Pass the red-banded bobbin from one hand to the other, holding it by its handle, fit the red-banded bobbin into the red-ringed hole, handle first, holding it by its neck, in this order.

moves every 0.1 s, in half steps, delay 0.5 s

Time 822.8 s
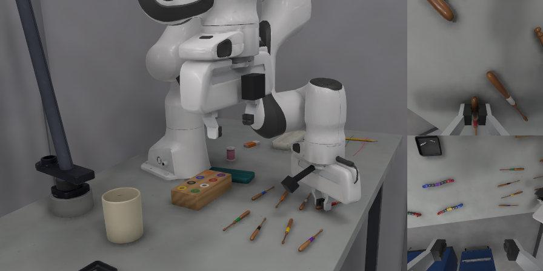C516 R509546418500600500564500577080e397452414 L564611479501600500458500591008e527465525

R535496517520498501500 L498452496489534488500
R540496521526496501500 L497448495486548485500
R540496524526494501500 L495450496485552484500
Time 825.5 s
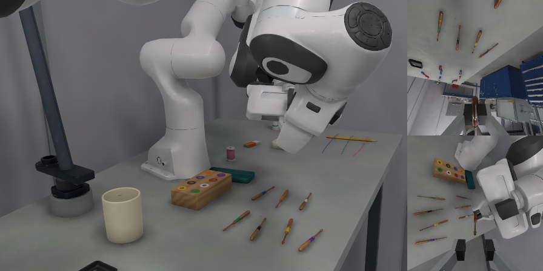C516 R542548448488558581552435555026e434482402 L543565467487575435599509490008e532486602

R500532537
R500534540
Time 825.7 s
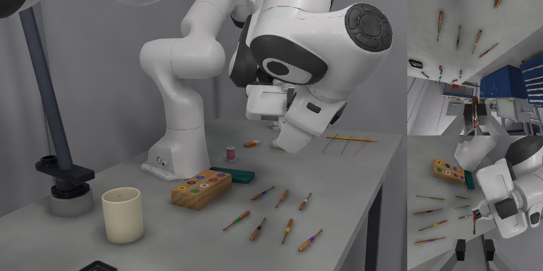C516 R543548448489557581552434554026e434482402 L543565467487575435599509490008e532486602

R499528534
R501518520
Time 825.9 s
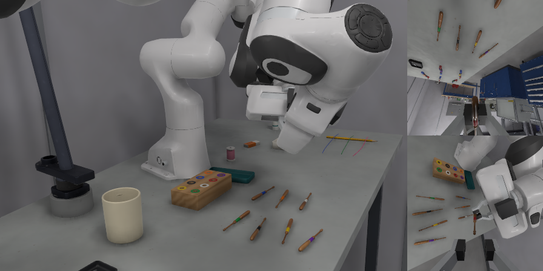C516 R543548448489557581552434554026e434482402 L543565467487575435599509490008e532486602

R501508508
hold
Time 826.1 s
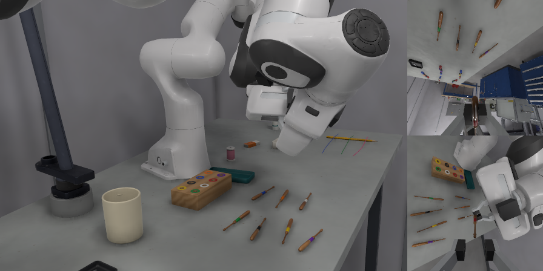C516 R542551451490557582552433553026e435483403 L543565467487575435599509490008e532486602

hold
R500498500500500500474
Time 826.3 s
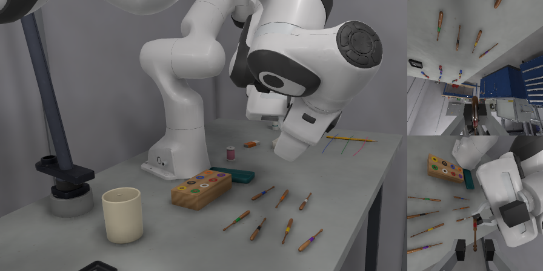C516 R542555456489557582552433553026e436484405 L543565467487575435599509490008e532486602

hold
hold
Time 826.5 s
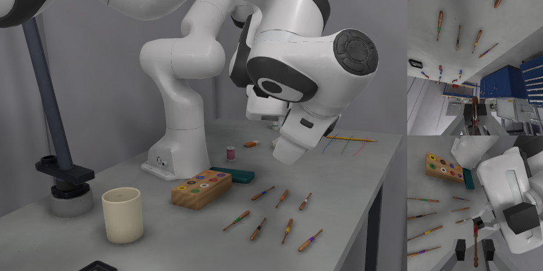C516 R543556457490557582552433553026e436484405 L543565467487575435599509490008e532486602

hold
L500500500500500500520
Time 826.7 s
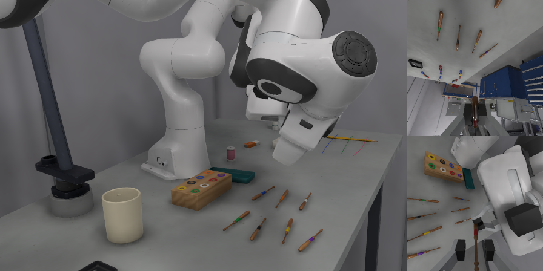C516 R543556457490557582552433553026e436484405 L543565467487575435599509490008e532486602

hold
hold
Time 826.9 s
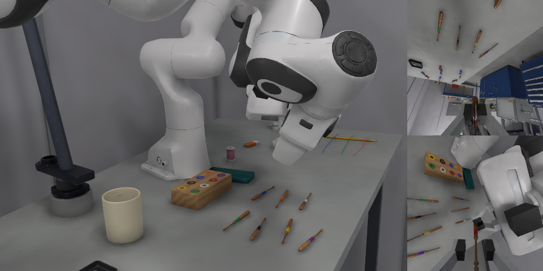C516 R542556457490557582552433553015e436484405 L543565467487575435599509490008e532486602

hold
L502498501
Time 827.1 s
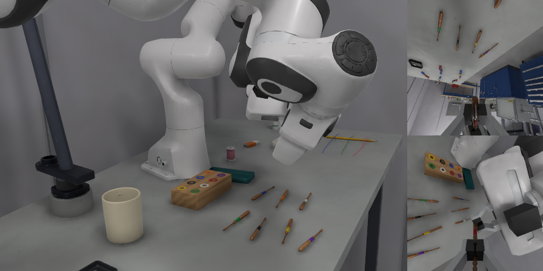C516 R543556457490557582552433553003e436484405 L543565467487575435599509490008e532486602

L505486518506500500500
R499502502 L512470537514500499500
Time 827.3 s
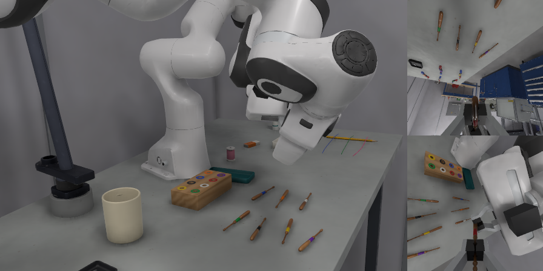C516 R543556457490557582552433553003e436484405 L543565467487575435599509490013e532486602

R486506517494500500500 L527460561520500496500
R467510538486500501500 L539460580522500496500e422524568
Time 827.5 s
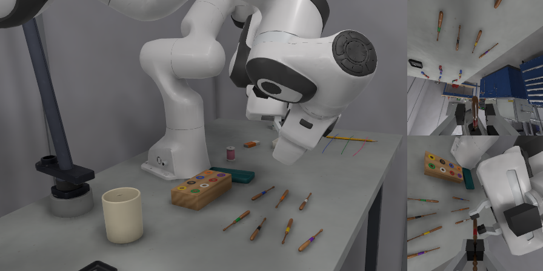C516 R542556457490557582552433553003e436484405 L543565467487575435599509490028e532486602

R450514563479500500500 L550468589524500497500
R440522572472500499500 L556478588521500497500
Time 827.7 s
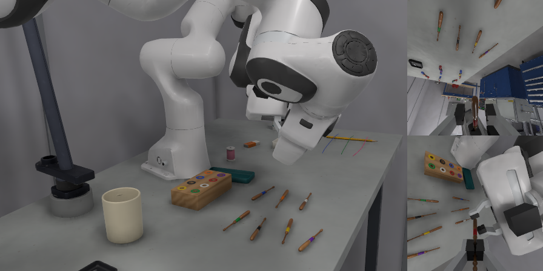C516 R543556457490557582552433553003e436484405 L543565468487575436599509490028e530487604

R434528575467500501500 L558488585518500497500
R434526575467500501500 L557494581517500499500
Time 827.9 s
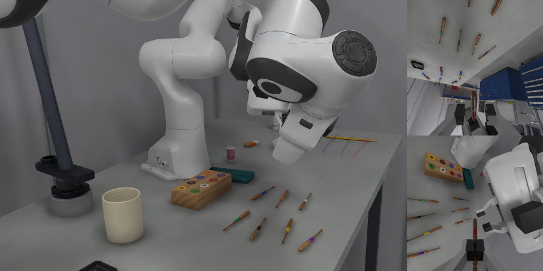C516 R542557458490557581552434553003e435483406 L545561473487579440599509491028e523488611

R436530574465500501500 L545498564514500499500
R436532577463498500500 L531500540510500498500
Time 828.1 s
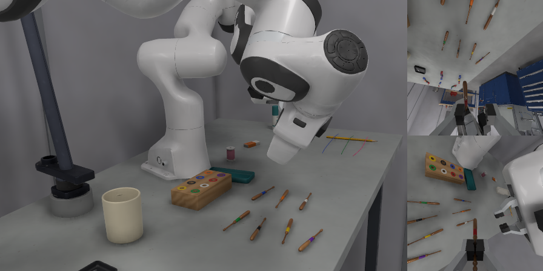C516 R539558461489560579553436556003e434481407 L548557479489583445599508491028e518490615

R438534574463498500500 L517502520
R442534566463500500500
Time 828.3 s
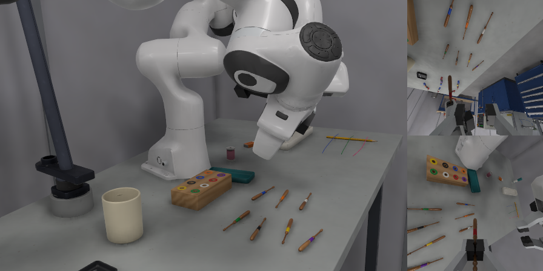C516 R533560469490568573553442562003e431476412 L554555489490587452599507492028e511491619

R447534560463500500500 L502502501
R451536556463498500500
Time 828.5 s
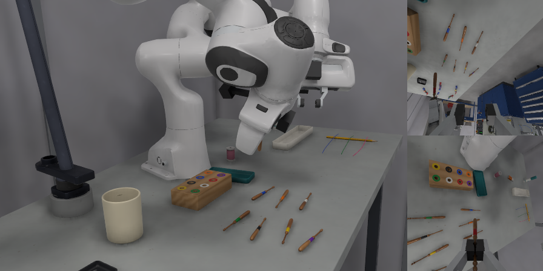C516 R526563477489576564553450568003e427472417 L560554498490590457599507492028e506492622

R458538548465500501500
R462536541465500501500
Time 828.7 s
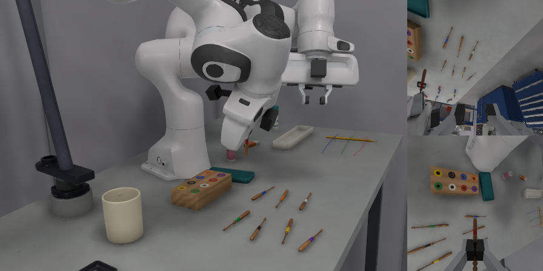C516 R517567487489586550553462576003e423469426 L564554503491591460599507492028e504492622

R472528529473500500500
R484518518483498498500
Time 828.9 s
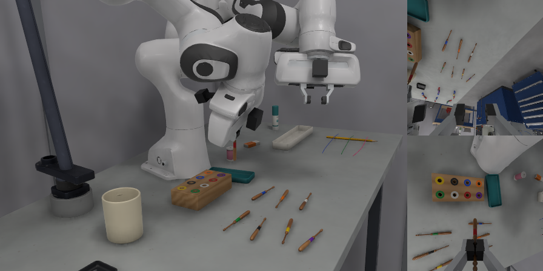C516 R511571494489592538553473580003e421469432 L564554504491591461599507492028e504492622

R495510506492500501500
R497502503
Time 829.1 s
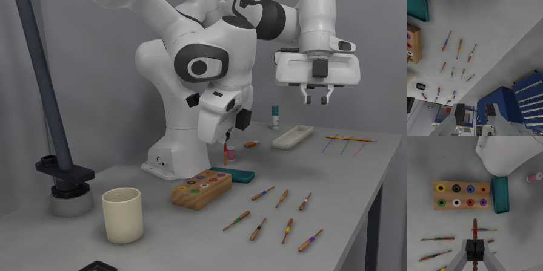C516 R506575500488596525553485583003e420470437 L565554504491592461599507492028e504492622

hold
hold
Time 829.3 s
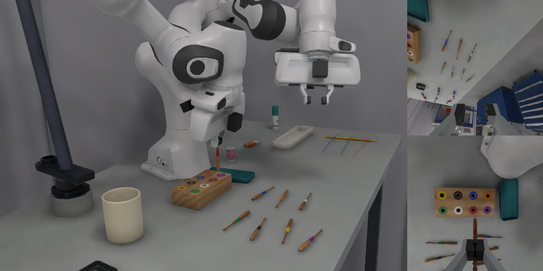C516 R502579504488598513553495584003e420472442 L564554504491592461599507492028e504492622

R499506502
R497514503
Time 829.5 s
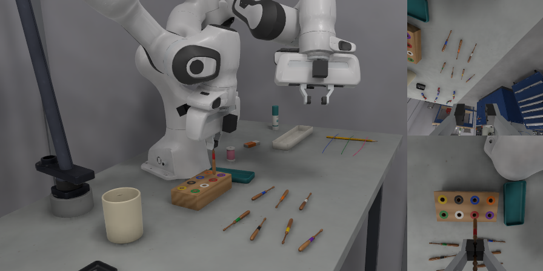C516 R501580505488599509553499585003e420472443 L565554504491592461599507492028e504492622

R497518503
R499518502
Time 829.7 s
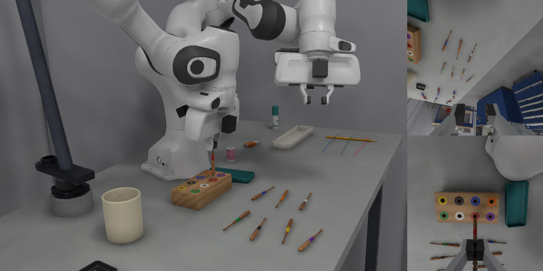C516 R501580505488599507553500585003e420473443 L564554504491592461599507492028e504492622

R500518500
R500520500
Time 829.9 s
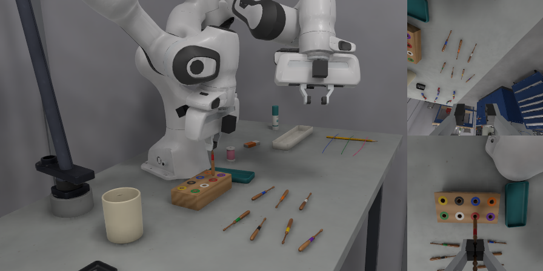C516 R501580505488599508553500585003e420473443 L565554504491592461599507492028e504492622

R500522500
R500522500
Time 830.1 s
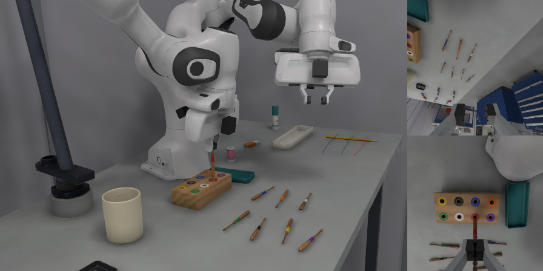C516 R500582506488599508553500585003e420473444 L565554504491592461599507492028e504492622

R500520500
R500514500
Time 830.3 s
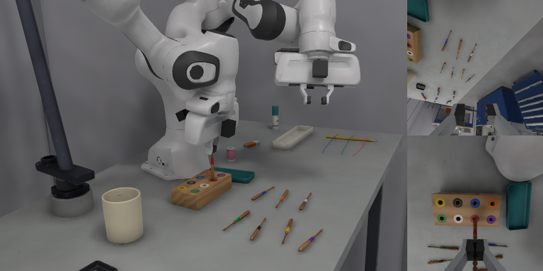C516 R500584506488599508553500585003e421474444 L565554504491592461599507492028e504492622

R500510500
R500508500
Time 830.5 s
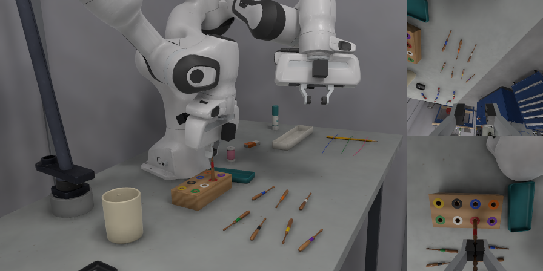C516 R500586506488599508553500585003e421475444 L565554504491592461599507492028e504492622

hold
hold
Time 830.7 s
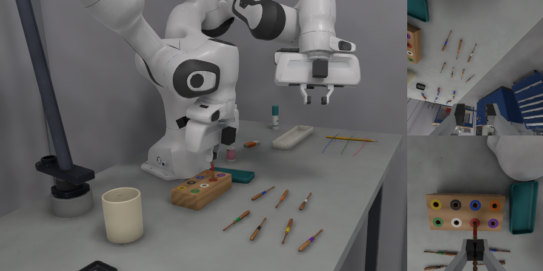C516 R500589506488599508553500585003e423476445 L565554504491592461599507492028e504492622

R500502500500500500523
hold
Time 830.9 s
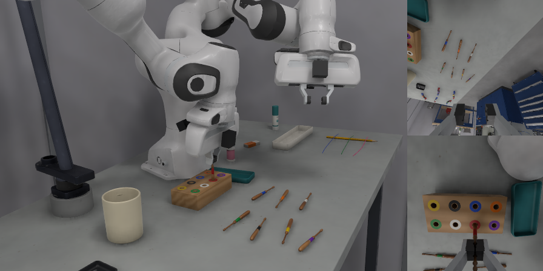C516 R500590506488599508553500585003e423477445 L565554504491592461599507492028e504492622

hold
hold
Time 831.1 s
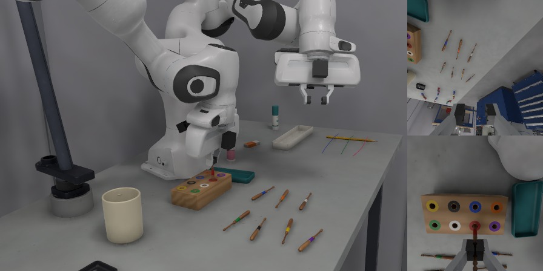C516 R500591506488599508553500585003e423477445 L565554504491592461599507492028e504492622

R501496498
R503472497
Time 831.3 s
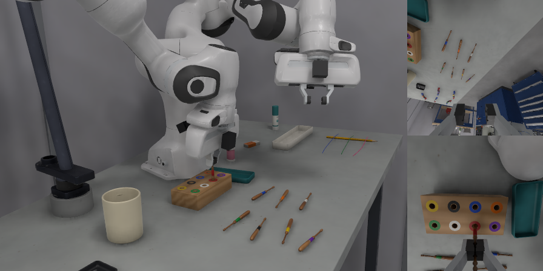C516 R500591506488599508553500585003e423477445 L565554504491592461599507492028e504492622

R507444495
R512416495
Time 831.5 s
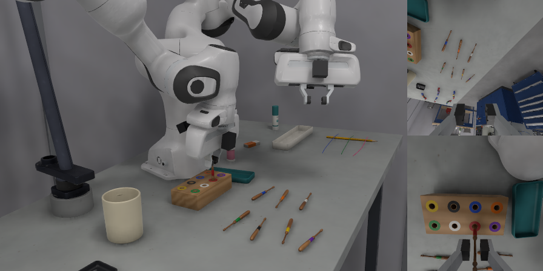C516 R500591506488599508553500585026e423477445 L565554504491592461599507492028e504492622

R512406492
R511418494
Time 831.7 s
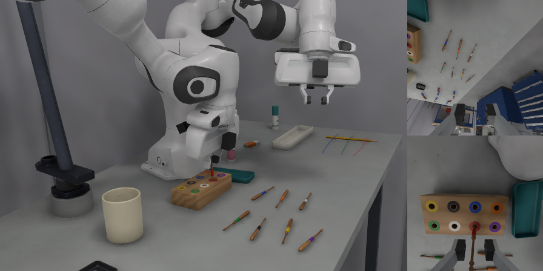C516 R500591506488599508553500585026e423477445 L565554504491592461599507492028e504492622

R505446497
R501476498
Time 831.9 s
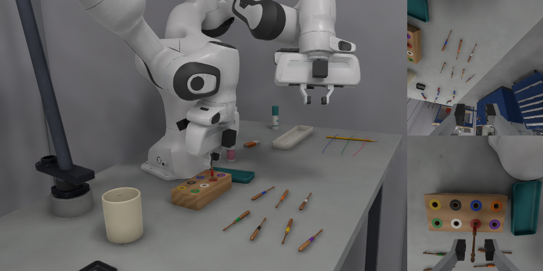C516 R501587505488599508553500585026e423476445 L565554504491592461599507492028e504492622

hold
hold
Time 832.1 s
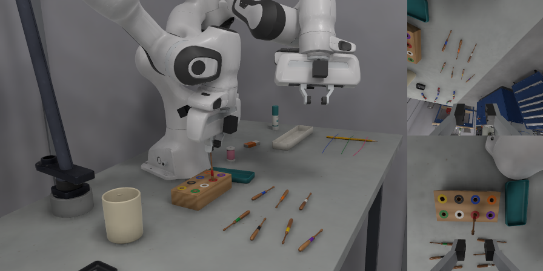C516 R502578505488599508553500585026e420473443 L565554504491592461599507492028e504492622

hold
hold
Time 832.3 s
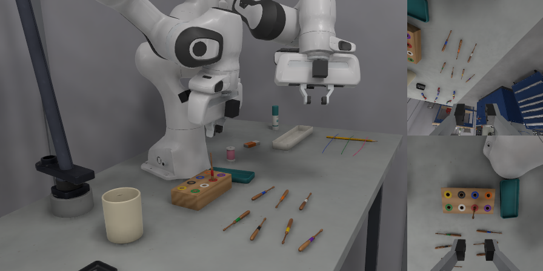C516 R503570504488599508553500585026e418470441 L565554504491592461599507492028e504492622

hold
hold
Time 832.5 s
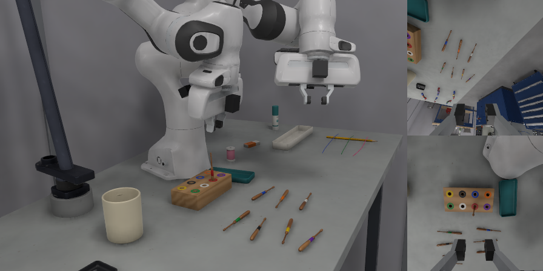C516 R503568504488599508553500585026e417469440 L564554504491592461599507492028e504492622

hold
hold
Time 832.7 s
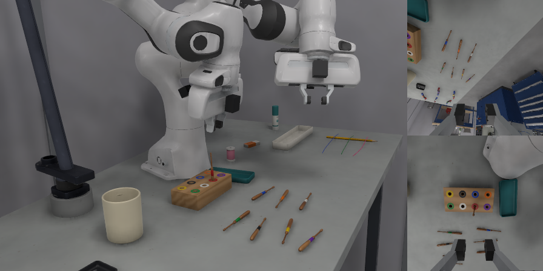C516 R503568504488599508553500585026e417469440 L564554504491592461599507492028e504492622

hold
hold
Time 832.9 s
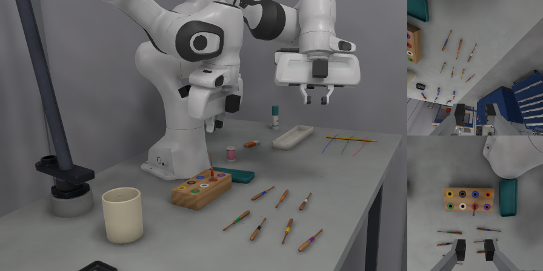C516 R503568504488599508553500585026e417469440 L564554504491592461599507492028e504492622

hold
hold
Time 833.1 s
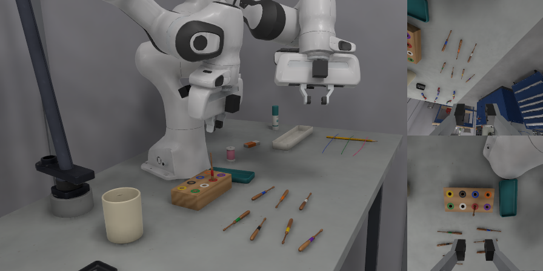C516 R503568504488599508553500585026e417469440 L564554504491592461599507492028e504492622

hold
hold
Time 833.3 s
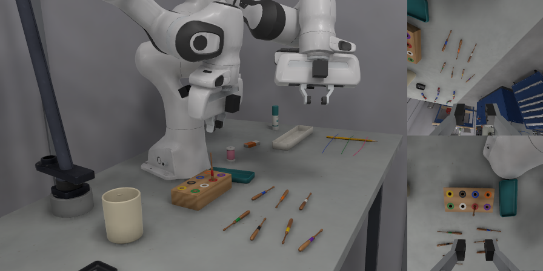C516 R503568504488599508553500585026e417469440 L564554504491592461599507492028e504492622

done
